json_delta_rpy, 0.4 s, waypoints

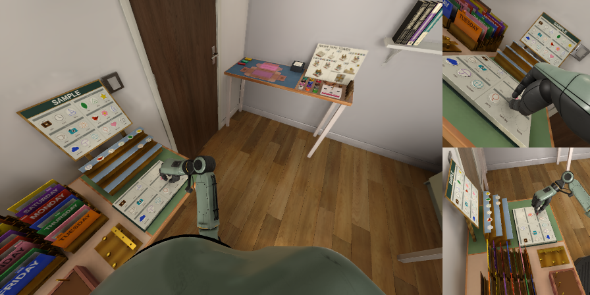R 564 -55 47, 26 24 -94, 74 57 35, 0, tips 20 43 148, 22 69 150, 8 52 89, -13 48 80. Base. Camera 94 -45 722, 55 -38 -75, -57 -82 0

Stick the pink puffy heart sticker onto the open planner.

{"arm": {"position": {"x": -14.1, "y": -17.1, "z": -11.7}, "rotation": {"roll": -10.7, "pitch": 11.6, "yaw": -1.0}, "thumb": {"thumb_x": 0.0, "thumb_y": 0.0, "thumb_z": 1.0}, "index": {"index_x": 0.0, "index_y": -0.1, "index_z": 0.0}, "middle": {"middle_x": -0.6, "middle_y": -0.1, "middle_z": -0.1}, "ring": {"ring_x": 0.0, "ring_y": 0.0, "ring_z": 0.3}}}
